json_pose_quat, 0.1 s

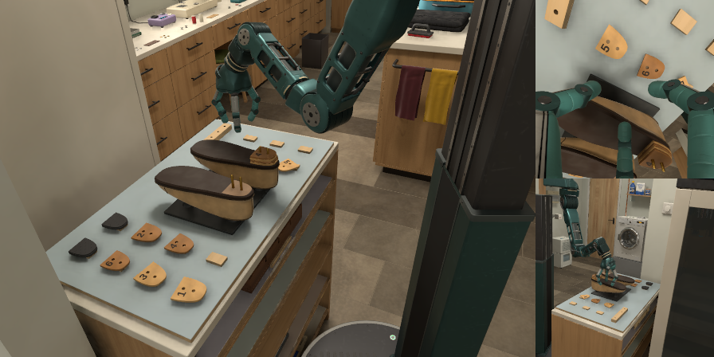R 407 -320 152, -1 1 -100, -92 40 1, 64, tips 0 -41 153, 35 20 152, -35 20 153. Base. Camera 243 709 664, 7 -82 -57, -100 -5 -5
{"arm": {"position": [0.407, -0.320, 0.152], "rotation": [0.000, -0.547, 0.837, 0.006], "gripper": 0.064, "thumb": [0.000, -0.041, 0.153], "index": [0.035, 0.020, 0.152], "middle": [-0.035, 0.020, 0.153]}, "base": [0.000, 0.000, 0.000]}

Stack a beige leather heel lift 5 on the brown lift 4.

{"arm": {"position": [0.426, -0.353, 0.118], "rotation": [0.003, -0.536, 0.844, 0.001]}}
